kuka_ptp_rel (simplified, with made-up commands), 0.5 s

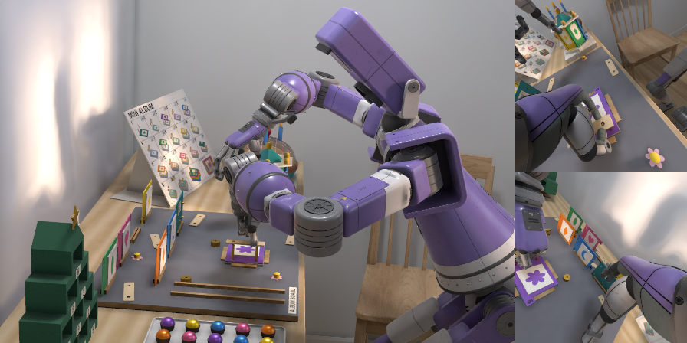R joints 138 54 -92 127 75 -69 53, 480 -103 172, 0 0 -100, 91 42 0, 96, tips 15 -12 123, 24 105 124, 6 106 125, -10 40 66. L joints 105 50 -72 113 98 -77 -26, 427 112 59, -12 18 -98, -4 98 18, 8, tips 17 -30 105, 18 -62 108, 7 -45 64, -10 -43 56. Torso joints 329. Base. Camera 365 1854 763, 4 -96 -28, -100 -5 6

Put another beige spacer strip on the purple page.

L: PTP_REL {A1 -1.07, A2 -0.05, A3 -0.38, A4 -0.21, A5 -0.97, A6 0.79, A7 -0.49}
L: GRIP(5.0)
